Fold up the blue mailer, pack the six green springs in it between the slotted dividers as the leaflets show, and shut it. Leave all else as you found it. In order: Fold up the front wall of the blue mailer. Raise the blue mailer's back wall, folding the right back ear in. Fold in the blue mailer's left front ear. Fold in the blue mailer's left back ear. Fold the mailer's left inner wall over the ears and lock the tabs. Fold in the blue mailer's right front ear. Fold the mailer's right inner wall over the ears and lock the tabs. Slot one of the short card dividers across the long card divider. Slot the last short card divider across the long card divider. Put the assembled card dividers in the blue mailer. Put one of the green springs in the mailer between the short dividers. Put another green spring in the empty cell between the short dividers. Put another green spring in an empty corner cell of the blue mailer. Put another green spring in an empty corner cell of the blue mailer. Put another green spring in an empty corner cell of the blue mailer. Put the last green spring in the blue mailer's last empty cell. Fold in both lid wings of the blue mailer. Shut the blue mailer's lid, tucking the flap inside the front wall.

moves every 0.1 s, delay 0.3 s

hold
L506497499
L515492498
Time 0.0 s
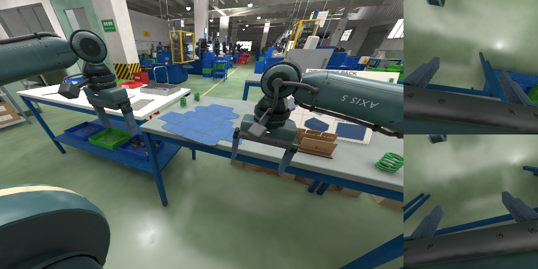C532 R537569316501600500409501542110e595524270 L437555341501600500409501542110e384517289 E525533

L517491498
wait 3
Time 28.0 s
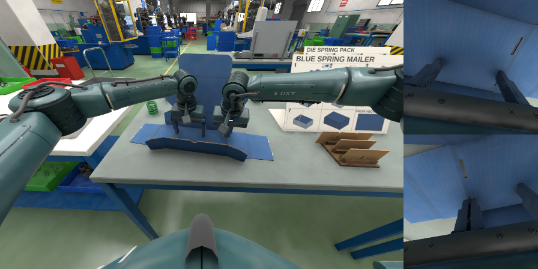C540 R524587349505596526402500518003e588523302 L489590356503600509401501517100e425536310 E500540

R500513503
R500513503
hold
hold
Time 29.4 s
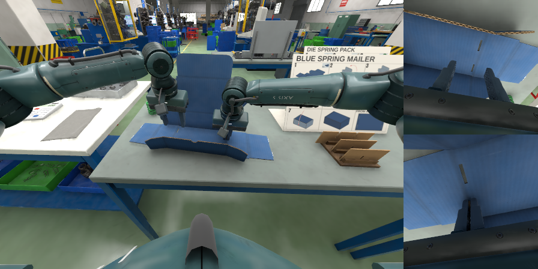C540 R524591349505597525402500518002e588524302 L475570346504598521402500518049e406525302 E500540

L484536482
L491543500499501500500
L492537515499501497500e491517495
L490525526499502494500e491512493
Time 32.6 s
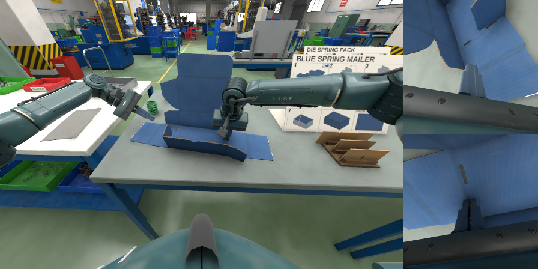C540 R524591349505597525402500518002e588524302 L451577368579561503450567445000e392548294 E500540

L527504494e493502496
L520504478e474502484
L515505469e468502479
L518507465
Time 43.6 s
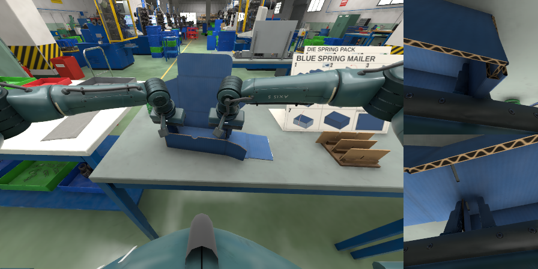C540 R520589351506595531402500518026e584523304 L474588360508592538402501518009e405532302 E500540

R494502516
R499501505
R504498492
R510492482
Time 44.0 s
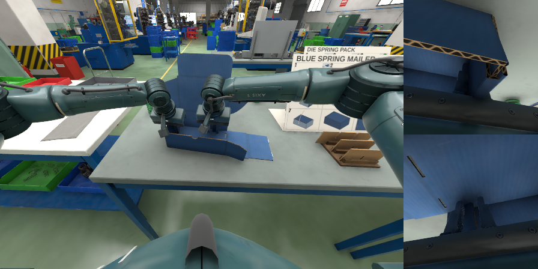C540 R511589359507594535402500518026e574524307 L474589360508592538402501518009e405532302 E500540

R516483477
R521475479499500500500
R523469483497500500500
R523467487496500501500
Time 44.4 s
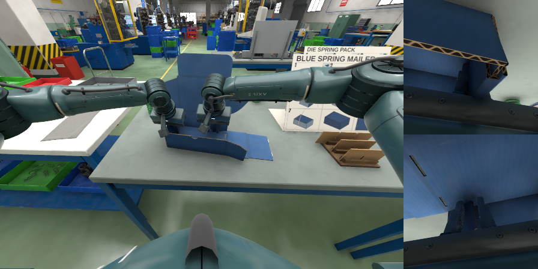C540 R512587356507593535402500518025e577523306 L474589360508592538402501518009e405532302 E500540

R518473491496500501500
R512482494
R506492498498500500500
hold
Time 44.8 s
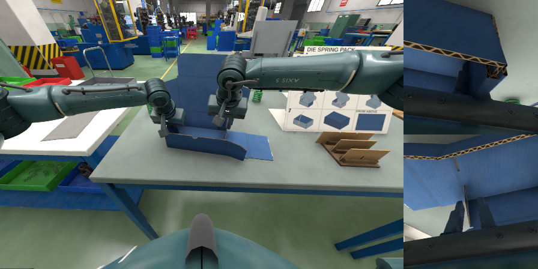C540 R521574348506594533402500518025e588516300 L474589360508592538402501518009e405532302 E500540

hold
hold
R500502489498500499474e500493497
R499502475497501498500e502493496
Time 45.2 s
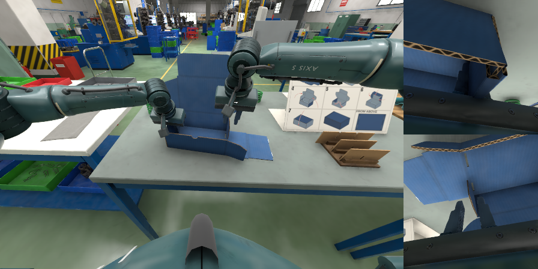C540 R525569346505595531402500518025e591515298 L474589360508592538402501518009e405532302 E500540

R499502460496502498500e504494495
R499503449495502497500e505493494
R499507448495502497500e503493495
R499514454495502497500e499497499
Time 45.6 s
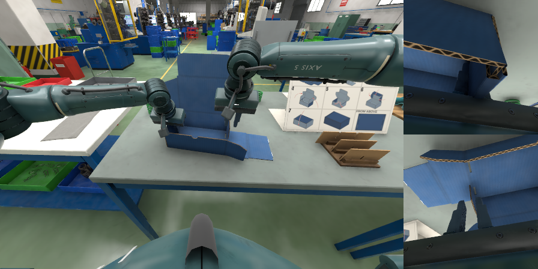C540 R525569341507596529402501519014e591513297 L474589360508592538402501518009e405532302 E500540

R501527470e500506503
R504539489e502515506
R510540505499500502500
R515532516500499505500
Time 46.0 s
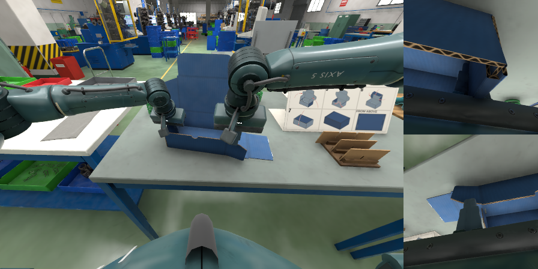C540 R524572320511597523403506522000e592510295 L474588360508592538402501518009e405532302 E500540

R519519525501498509500
R518509530501497512500
R505503535497498514500
R489500536493498514500
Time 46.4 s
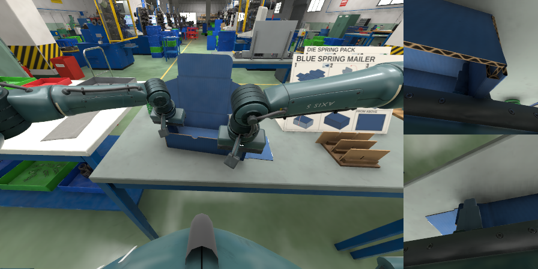C540 R528587320508597522402504521000e596518296 L474589360508592538402501518009e405532302 E500540

R477500534489499511500
R471500528486499507500
R467500515485500501500
R465500502485500496500e455497523
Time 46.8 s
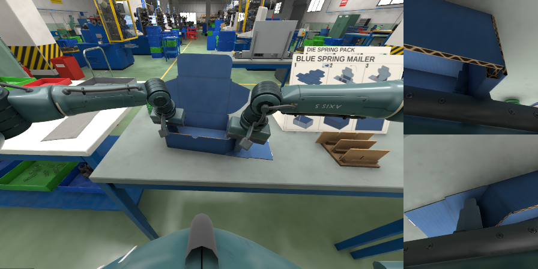C540 R530589333489598517403486518000e604526293 L474589360508592538402501518009e405532302 E500540

R470500490488499493500
R477500485491499492500
R488501489495500494500
R497501497499500498500
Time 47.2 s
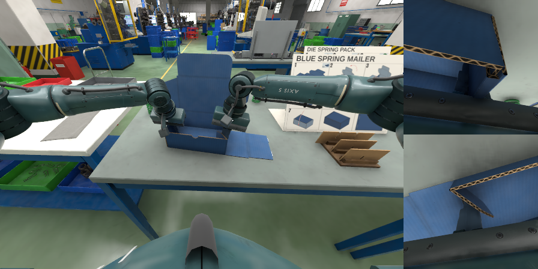C540 R517589339486599496403487521000e589527303 L474589360508592538402501518009e405532302 E500540

R508500508503500504500
R517498515506501508500
R527496514511501508500
R534492508514501507500
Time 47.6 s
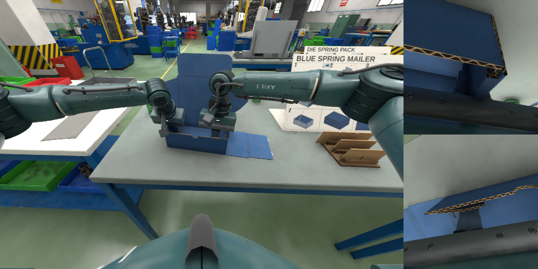C540 R511588335494599488402497521000e580526306 L474588360508592538402501518009e405532302 E500540

R536485497512503506500
R536479489508505507500
R534473491502507509500e541497466
R535469497497510513500e535499467
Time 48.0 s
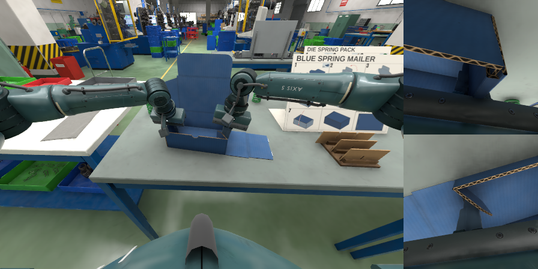C540 R521586340484599502403483520000e595526300 L474588360508592538402501518009e405532302 E500540

R535468501495510515500
R537472502495510515500 L501511502502500500500
R539481501495509515500 L501511502501500496500
R542489500496508516500 L501510502500500491500
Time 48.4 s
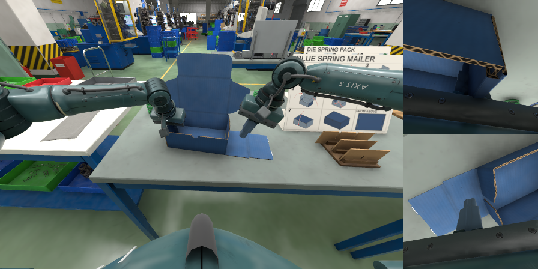C540 R536575336471595510410469529000e612526285 L474589360508592538402501518009e405532302 E500540

R545498500497508516500 L501510502499500487500
R545504500498507516500 L501510502499500486500
R535512501499506514500 L501510502499500487500
R520519502499504511500 L501510502499499489500
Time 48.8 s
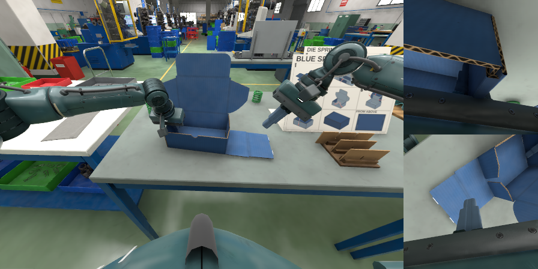C540 R552566336451586510424452543000e624531271 L474589360513592537402506518009e403533301 E500540

R501525504499502508500
R486527505500501505500 L502510502501499497500
R479521506501500504500
R479512506501500503500
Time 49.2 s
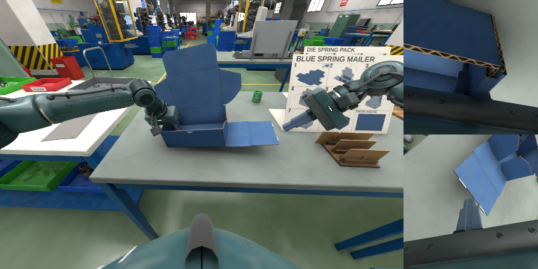C540 R567570336435575514439438550000e630537259 L474588360529590534405524518009e397537298 E500540

R487505504500500502500e497498505
hold
hold
hold
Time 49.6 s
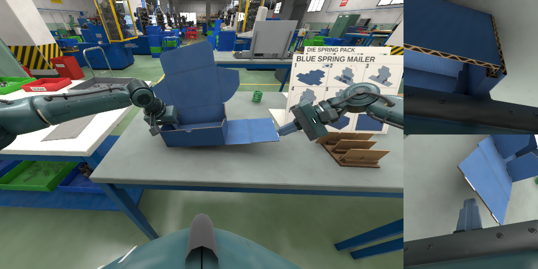C540 R560578338430570514444434550000e629540261 L474588360531589534405526518009e397537297 E500540

hold
hold
R501498500500500501540 L502510501502499503500
R501494499501500502540 L502510502503499507500
R496489499501499502540 L502511502503499510500
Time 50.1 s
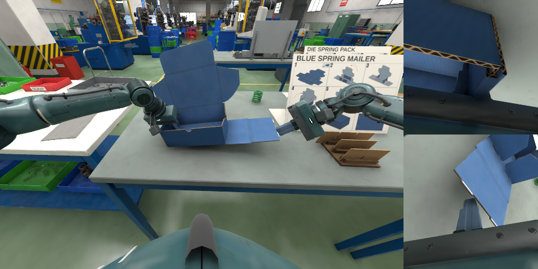C540 R559578338430570514445433550000e629539261 L474588360531589534405526518009e397537297 E500540

R489486500502499502540 L501511502504499511500
R480485502502498502540 L501511502504500510500
R475486503502498502534 L501511502504500509500
R470487505502498501500 L501511502503500508500
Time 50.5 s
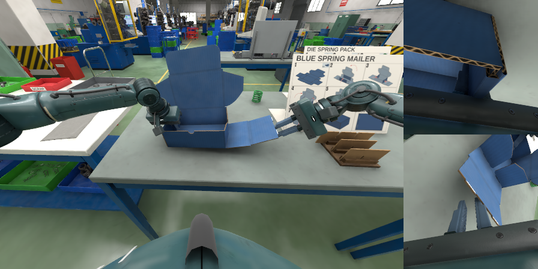C540 R558574337428568515446431549021e629539260 L474588360520591536403515518009e399535299 E500540

R468490506503497500500 L500511502503500506500
R467492507503497500500 L500511502
R467493508503497499500e489492520
R467496508504497499500e487491521
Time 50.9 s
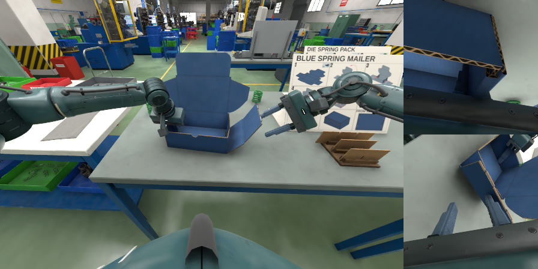C540 R547568338426566515446429545057e627537265 L474588360509592538402502518009e404533302 E500540

R469500509504497499500
R471504508503497499500
R473505508502497497500
R475506508502496493500
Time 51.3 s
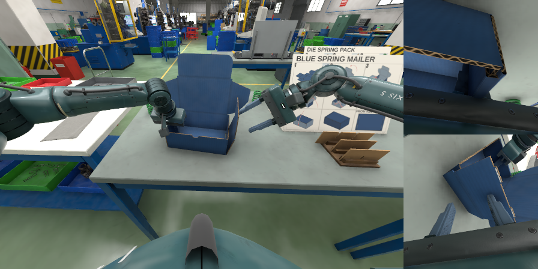C540 R533566341426566516443427538060e623534274 L474589360508592538402501518009e405533302 E500540

R479506507503495489500
R484507506502495485500
R490508505501495482500
R495508504499495481500
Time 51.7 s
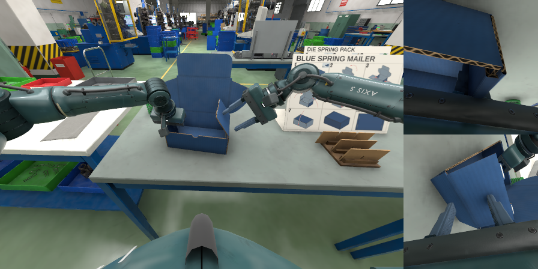C540 R522568344431571514436430532059e616533283 L474588360508592538402501519009e405533302 E500540

R497509503498495481500
R498510502498496481500e473480515
R500510502498496481500
R501509502498495480500
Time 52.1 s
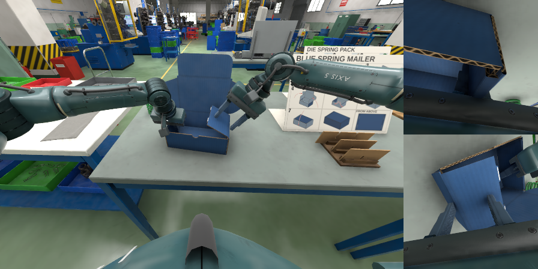C540 R518570346450586510418449526060e606526291 L474588360508592538402501518009e405533302 E500540

R502509502497495482500
R501505501498498489500
hold
R500501501500500499500
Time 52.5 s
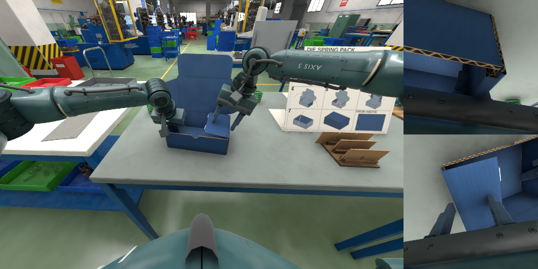C540 R518573346475597505406474521060e594519298 L474589360508592538402501519009e405533302 E500540

hold
R501503502500499499470
R505509503503499493500
R510515505507500487500
R508520506510500485500
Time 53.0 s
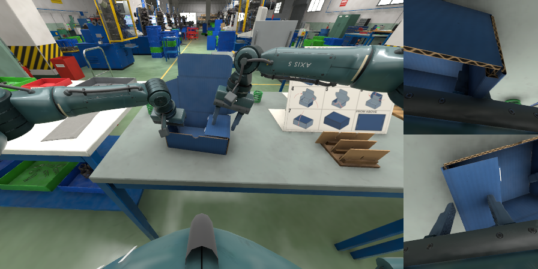C540 R519574346481598504404481520060e590517299 L474589360508592538402501519009e405533302 E500540

R506524508511501486500
R504524510513502489500
R503522510515501494500
R502517510514500497500e498497499
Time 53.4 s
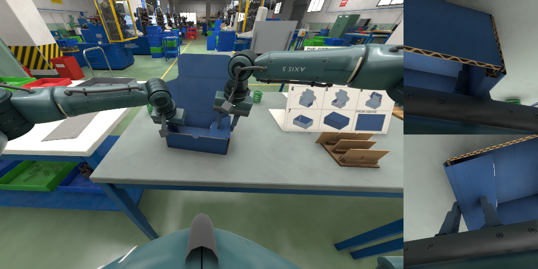C540 R522578347496599513402493518032e587515300 L474589360508592538402501518009e405533302 E500540

R502514509512500498500
R501509506507500499500
hold
hold
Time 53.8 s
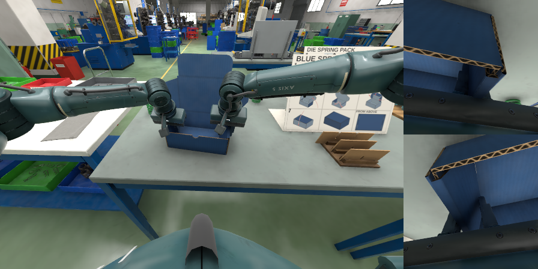C540 R523587351506594532402500519030e584514301 L474589360508592538402501519009e405533302 E500540

hold
R504502501501500499469
R506502501
R508502501501501499500
R509502501
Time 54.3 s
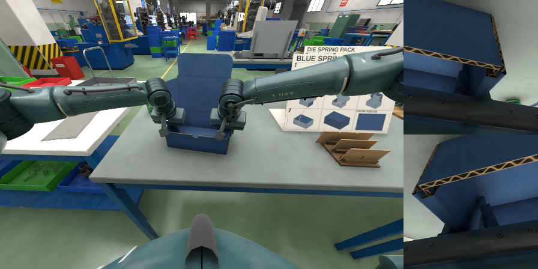C540 R523588352507592538402499519031e584513301 L474588360508592538402501519009e405533302 E500540

hold
R502503502499500498500
hold
hold
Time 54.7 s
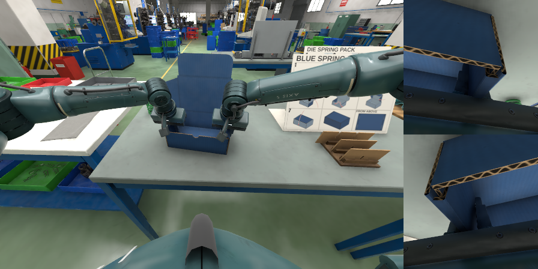C540 R525588352506591541402498519013e586513300 L474588360508592538402501518009e405533302 E500540

R500510502499500500497
R501515502
R501516502
R501513501499501500508
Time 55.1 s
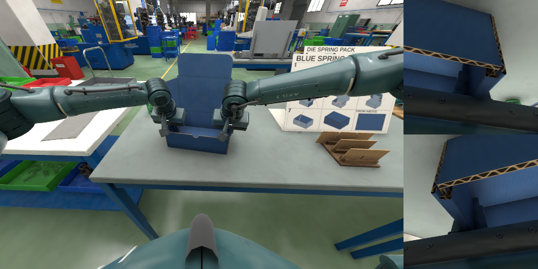C540 R525588352508591540402500519009e586513300 L474588360508592538402501518009e405533302 E500540

hold
R501511501500500500508
hold
hold
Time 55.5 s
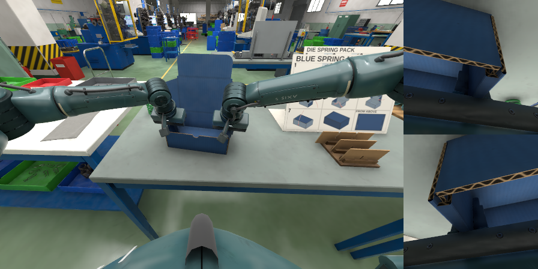C540 R525589352508591540402500519010e586514300 L474588360508592538402501518009e405533303 E500540

R500502502500500500500 L500502502500500500500
hold
hold
R500502501
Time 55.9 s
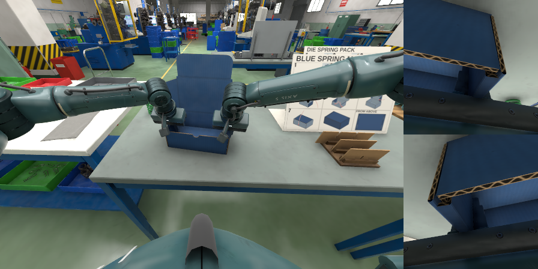C540 R525589352508592539402500519010e586514300 L474588360508592538402501518009e405533302 E500540

R500500500500500500500 L500500500500500500500
hold
hold
R500501501
L500501501
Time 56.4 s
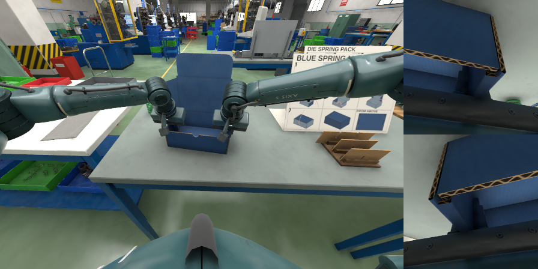C540 R525589352507592539402500519010e586514300 L474588360508592537402501518009e405532302 E500540

R500501501500500500516 L500501501500500500517
hold
hold
hold
R500498499 L500499501502500500500
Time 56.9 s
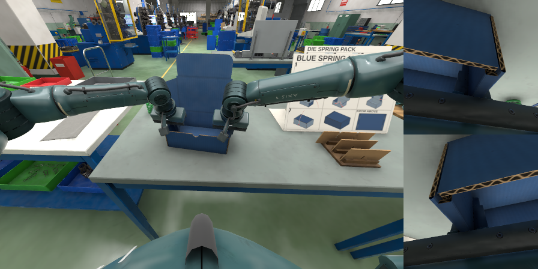C540 R525589352507592539402500518014e586514300 L474588360508593537402501519014e405532302 E500540

R500492497500501500500 L500495502
R499478492498501501500 L499482498499500501500
R499460484493500501500 L497465492495500502500
R507453480490503502500 L491456485492500502500
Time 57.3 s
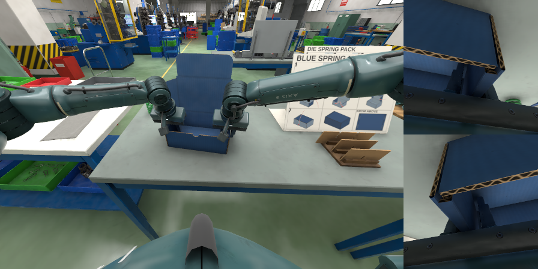C540 R525589351507592539402500518026e586514300 L474588360508592538402501519026e405532302 E500540

R519458481490508504500 L483456482491500502500
R535472484492514504500 L471462482492500501500e483483485
R557487488493522503500e537499474 L453473484495499502500e471489477
R580499491493530501500e545506469 L439483489e464496472
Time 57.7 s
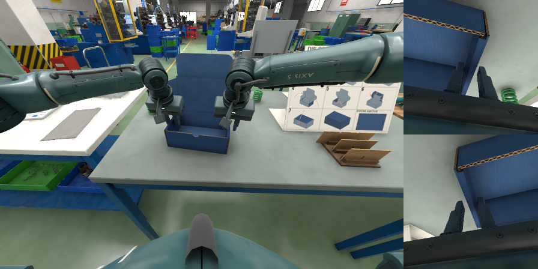C540 R526574346507595531402500521026e589508296 L472575357506594532402500519026e405527301 E500540

R500500500500500500500 L500500500500500500493
R481502504502493497500e484497511 L512505503
hold
hold
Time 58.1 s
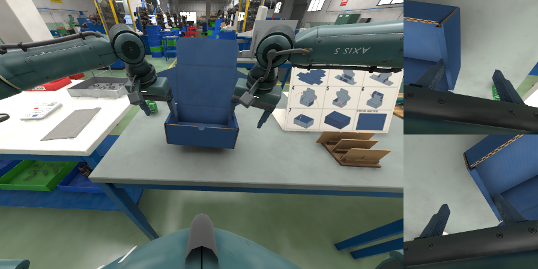C540 R538565339498598521409490540103e602507286 L465562349511596526402505520110e397522294 E500540

hold
hold
hold
hold
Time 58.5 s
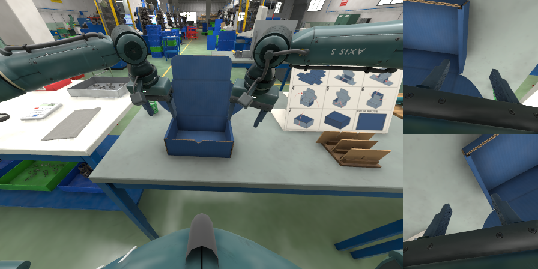C540 R533565340498597523406491533070e599507289 L467563350510596526402505521071e399523296 E500540

hold
hold
hold
R512500499499505500500 L493499500500497500500
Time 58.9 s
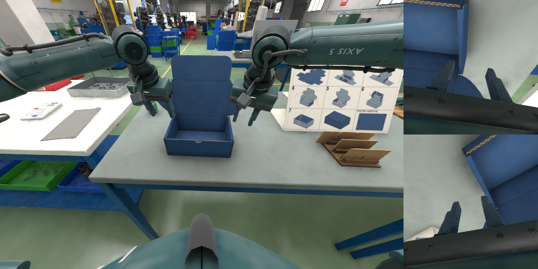C540 R533565340499597523406491534034e598506289 L467563350510596526402504521058e399523296 E500540

R526500497498510501500 L485498499500494500500
R543500495498517502500 L473496498500490500500e484497487
R555501493497522503500 L465495497500488500500e480498483
R561501493496524503500 L469495498500489500500e483499485
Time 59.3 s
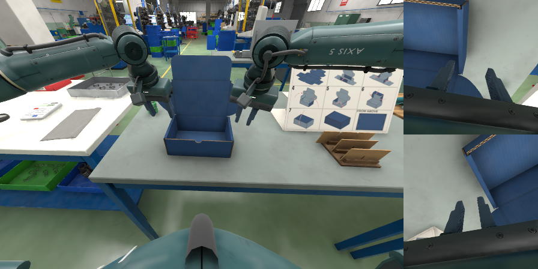C540 R535565340500597523407492537026e599506288 L466563350510596526402504520058e399523296 E500540

R562501492495524502500 L479497498500492500500
R562501493495525502500 L490498499
R561501493496525502500e523512472 L497499500
R562501493496525502500e521513472
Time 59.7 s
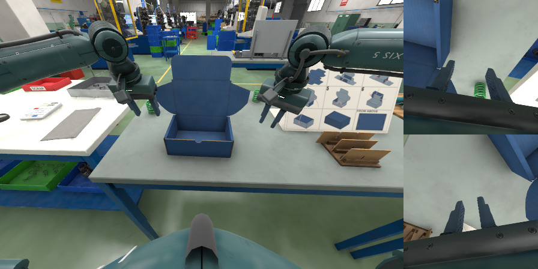C540 R556565338502598518422490562026e612510278 L454561349506596527400505505058e392522290 E500540

R561501492496525503500e518515475
R561501492496525503500e515514477
R561500493496525502500
R560500493496524502500
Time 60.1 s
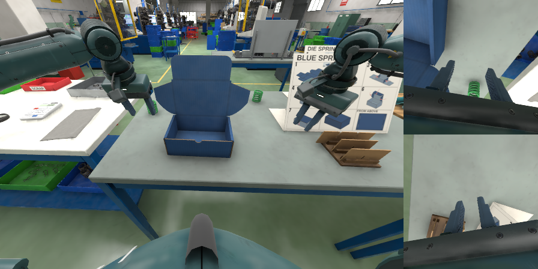C540 R583565334504599511450492586026e623516266 L451561349505596527400505501058e390522289 E500540

R559501493496523502500
R547501494496519501500
R533501496497514501500
R517500499499507500500
